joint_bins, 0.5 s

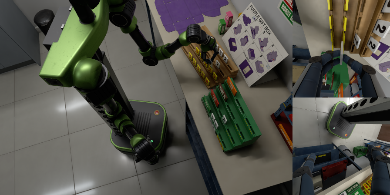R joints 42 -12 135 4 -110 -162, 279 -346 925, -17 46 -87, -52 71 48, 126, tips 0 -75 146, 12 74 147, -12 74 147. L joints -1 10 128 -10 -93 -147, 546 203 1033, 20 -23 -95, 85 52 5, 1, tips 0 10 144, 12 -9 146, -12 -8 146. Torso joints 634. Base. Camera 497 -622 2210, -22 41 -89, 97 19 -15

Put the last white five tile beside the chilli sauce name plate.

128 128 128 128 128 128 255 128 128 128 128 128 128 128 128 128 78 156 103 108 115 158 0 128 128 128 128 128 128 128 128 128 128 128 128 128
